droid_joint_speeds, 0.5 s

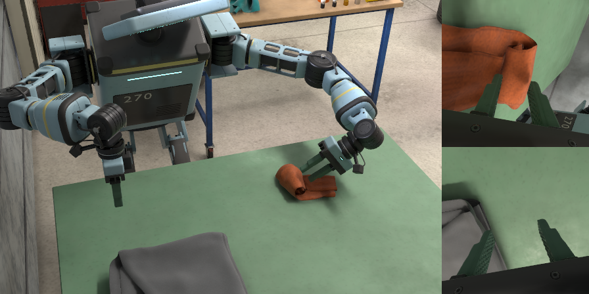R joints 133 33 -89 83 95 -95 -36, 598 -194 164, 9 -1 -100, -99 6 -9, 61. L joints 113 59 -94 63 144 -88 -13, 543 371 52, -13 -79 -60, -12 -59 80, 37. Torso joints 350. Base. Camera 1702 -267 1091, -77 24 -59, 30 95 0

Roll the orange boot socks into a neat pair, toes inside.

[-0.01, 0.00, 0.00, 0.00, 0.00, 0.01, 0.00, 0.45, 0.10, 0.00, -0.06, -0.02, -0.10, -0.03, 0.04, 0.58, 0.004, 0.000, 0.000, 0.000]
